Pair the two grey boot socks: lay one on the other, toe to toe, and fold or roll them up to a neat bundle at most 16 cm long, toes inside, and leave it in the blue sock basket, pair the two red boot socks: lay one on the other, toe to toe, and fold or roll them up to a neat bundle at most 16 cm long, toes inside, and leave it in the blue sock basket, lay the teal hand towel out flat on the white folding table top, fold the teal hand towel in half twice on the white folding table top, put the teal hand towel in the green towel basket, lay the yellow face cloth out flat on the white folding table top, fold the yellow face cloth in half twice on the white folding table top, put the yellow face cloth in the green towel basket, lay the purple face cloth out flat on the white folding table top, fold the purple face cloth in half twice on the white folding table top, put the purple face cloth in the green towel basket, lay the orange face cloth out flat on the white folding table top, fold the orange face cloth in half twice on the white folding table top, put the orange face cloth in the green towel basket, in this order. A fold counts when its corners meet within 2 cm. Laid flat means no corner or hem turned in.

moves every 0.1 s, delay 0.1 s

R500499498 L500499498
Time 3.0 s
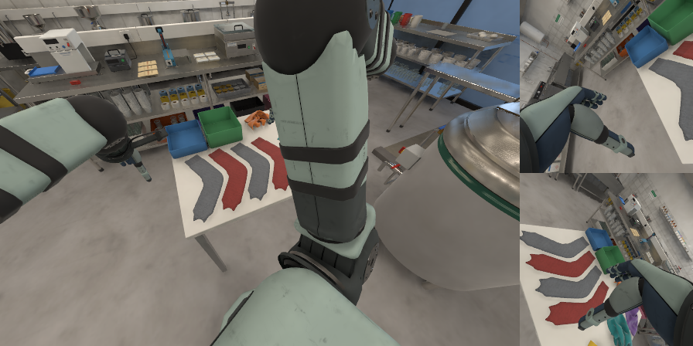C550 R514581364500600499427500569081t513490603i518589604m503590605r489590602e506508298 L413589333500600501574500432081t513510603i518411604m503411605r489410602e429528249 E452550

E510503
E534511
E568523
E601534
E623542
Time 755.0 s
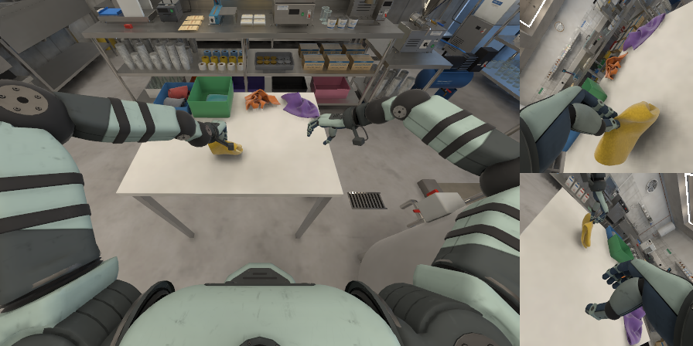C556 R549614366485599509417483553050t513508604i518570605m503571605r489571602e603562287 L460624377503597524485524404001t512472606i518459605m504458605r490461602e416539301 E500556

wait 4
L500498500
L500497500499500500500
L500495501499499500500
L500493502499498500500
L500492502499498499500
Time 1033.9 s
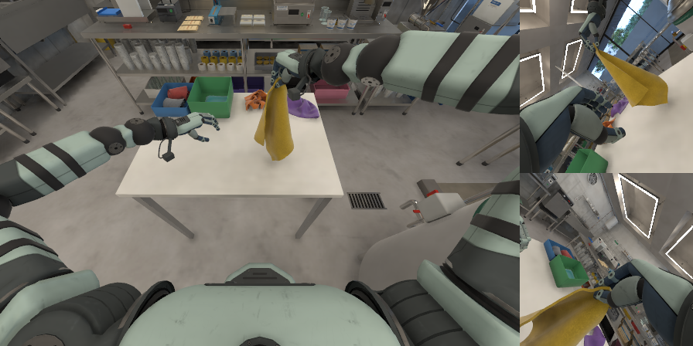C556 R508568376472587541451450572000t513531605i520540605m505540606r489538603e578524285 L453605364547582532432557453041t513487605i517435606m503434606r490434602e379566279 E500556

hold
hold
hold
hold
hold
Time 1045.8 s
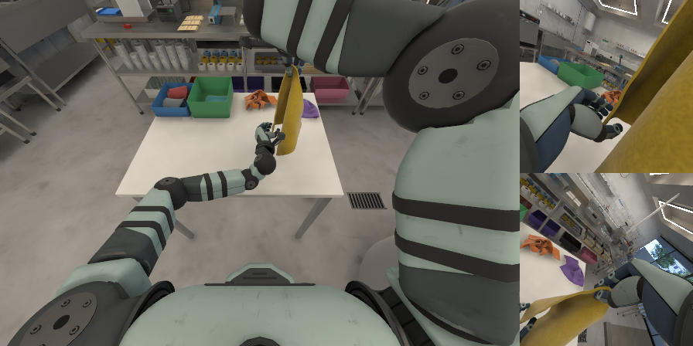C556 R518562380511597523542474587000t512531605i520539605m505541607r489538603e533519287 L508618384561527575576505436025t513479604i517442605m503442605r490442602e435606307 E500556

Li500505500m500504500r500505500
Lt500496500i500505500m500504500r500505500
Lt500496500i500505500m500505500r500505500
Lt500496500i500505500m500505500r500505500
Lt500496500i500505500m500505500r500505500
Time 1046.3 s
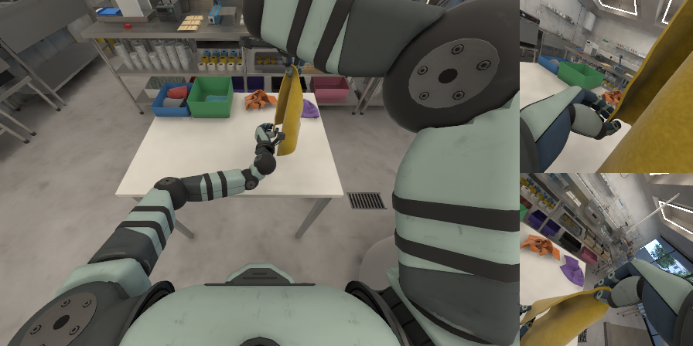C556 R518562380511597523542474587000t512531605i520539605m505541607r489538603e533519287 L507618384561527575577505436013t513474604i517449605m503448605r490449602e435606307 E500556

Lt500496500i500505500m500505500r500505500
Lt499496500i500506500m500505500r500505500
Lt499496500i500506499m500505500r500505500
Lt500495500i500507498m500505500r500505500
Lt500494500m500505500r500505500
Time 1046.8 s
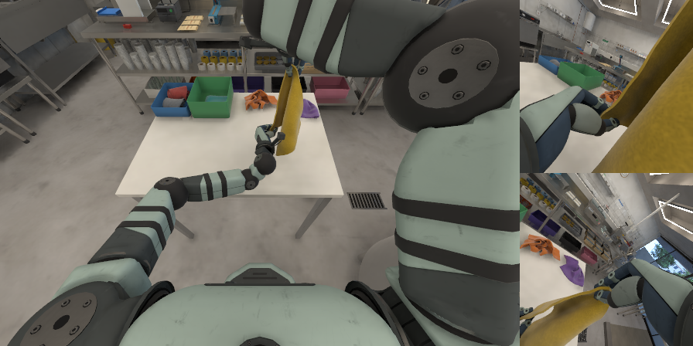C556 R518562380511597523542474587000t512531605i520539605m505541607r489538603e533519287 L507618384561527575577505436002t513470605i518456606m503455605r490456602e435606307 E500556

Lt500495499m500506499
Lt501492498m500502499
Lt502485495i499509497m501504498
Lt502478492i498512495m501506497
Li498513495
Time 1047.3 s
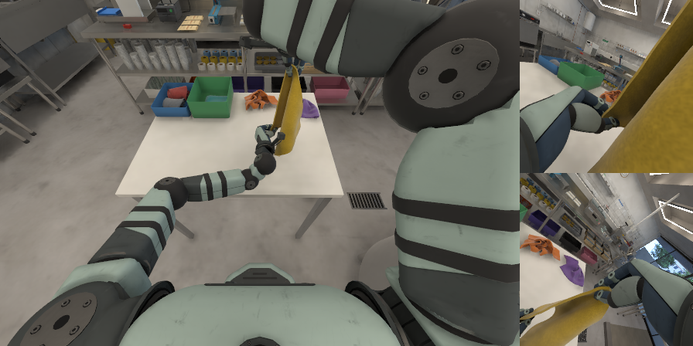C556 R518562380511597523542474587000t512531605i520539605m505541607r489538603e533519287 L508618384561527575576505436000t512469606i518457606m503458606r490461602e435606307 E500556

hold
Lt503478492
Lt503478491
hold
hold
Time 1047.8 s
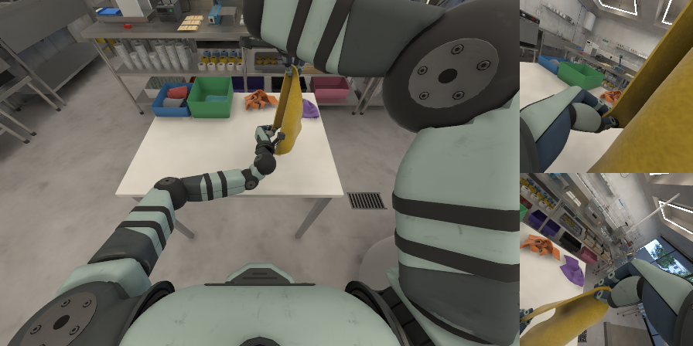C556 R518563380512597523542474587000t512531605i520539605m505541607r489538603e533519287 L508618384561527575577505436000t511469606i517457606m503459606r490461602e435606307 E500556

hold
hold
hold
hold
hold
hold
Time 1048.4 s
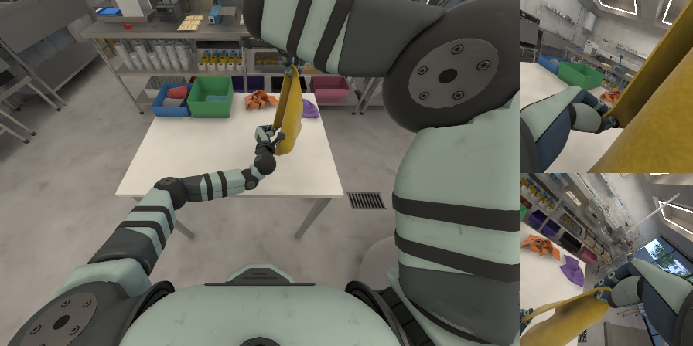C556 R518563380511597523542474587000t512531605i520539605m505541607r489538603e533519287 L507618384561527575577505436000t511469605i517457606m503459606r490461602e435606307 E500556

hold
hold
hold
hold
hold
hold
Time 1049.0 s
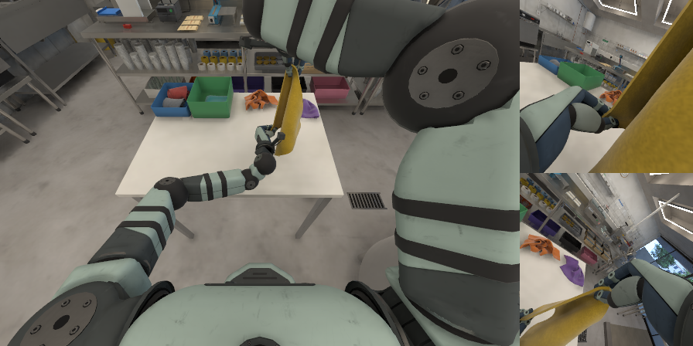C556 R518563380511597523542474587000t512531605i520539605m505541607r489538603e533519287 L507618384561527575577505436000t511469605i517457606m503459606r490461602e435606307 E500556

hold
R501500499501499500500 L498498499500501502500
R502501500501498500500 L496496501500502504500
R504502502502496500500 L492494503501503506500
R504503505502494500500 L488492504502505509500
R505504506503492501500 L485489506503507512500
R506504506504491501500 L484488507503508513500e478498496
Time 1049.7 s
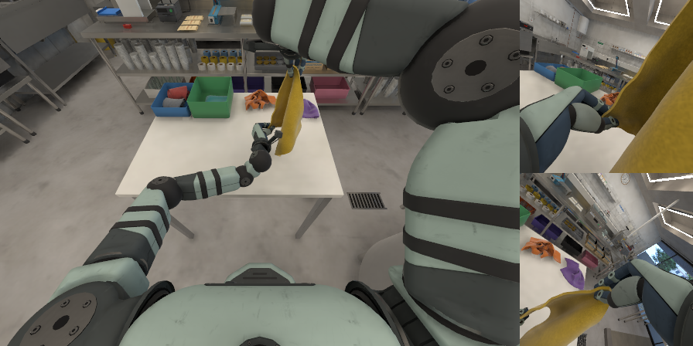C556 R519563381510596526537472589000t512531605i520539605m505541607r489538603e537518287 L504616386562532572573513432000t512469605i517457606m503459606r490461602e430605307 E500556

R506504507504490500500 L484488507503508513500
R506505507504490500500 L483489507502508514500
R506505507504491500500 L484488507502508514500
R506505507504491500500 L484488507503508514500
R506505507504490500500 L485487507503508514500
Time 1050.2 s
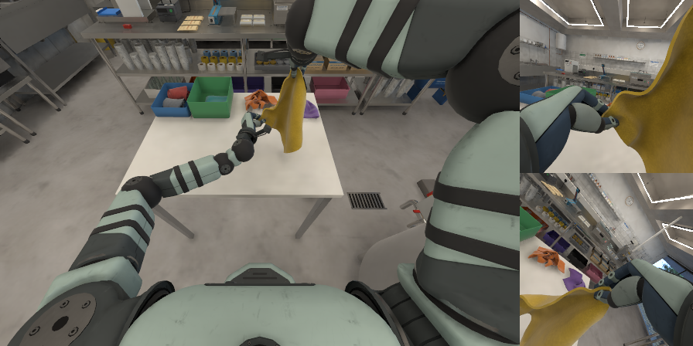C556 R522566386505594534521466592000t512531605i520539605m505541607r489538603e548518287 L496611390562544565557532424000t512469606i517457606m503459606r490461602e418602305 E500556

R506505508504490501500 L484487507503508514500
R506505508504490501500 L485488507502508514500
R505505507504490500500 L486488507502507514500
R504505507504490500500 L486486508503507514500e492487500
R503506507504491500500 L487486507503508514500
